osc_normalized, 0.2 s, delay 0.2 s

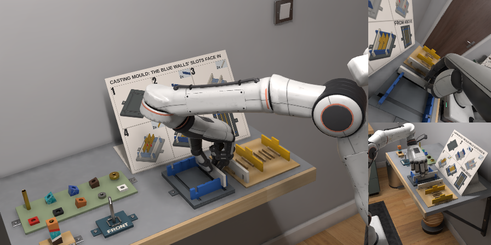R 512 185 65, 1 -6 -100, 0 -100 6, 2, tips 22 56 176, 33 79 178, 9 79 177, -14 57 89, -27 51 83. Camera -462 752 803, 79 -40 -47, -48 -87 -8

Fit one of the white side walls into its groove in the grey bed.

[0.001, 0.000, -0.012, 0.000, 0.000, 0.000, 1.00, 0.000, 0.000, 0.000, 0.000, 0.000, 0.000, 0.000, 0.000, 0.000, 0.000, 0.000, 0.000, 0.000, 0.000, 0.000]
